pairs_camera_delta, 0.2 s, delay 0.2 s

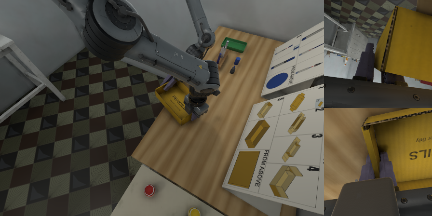R 141 37 715, 4 54 84, -57 -68 46, 11. L 15 -109 793, -65 69 32, 57 72 -39, 17. Base. Camera 1445, -4 -54 -84

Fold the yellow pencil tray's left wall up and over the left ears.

R: position x=-2 y=+0 z=+2 rotation rx=+0.2 ry=+0.1 rz=+0.3 grip=-1 | L: position x=-5 y=+4 z=+1 rotation rx=-0.6 ry=+0.0 rz=+0.5 grip=-1 | base forward=+0 left=+0 turn_left=+0.0
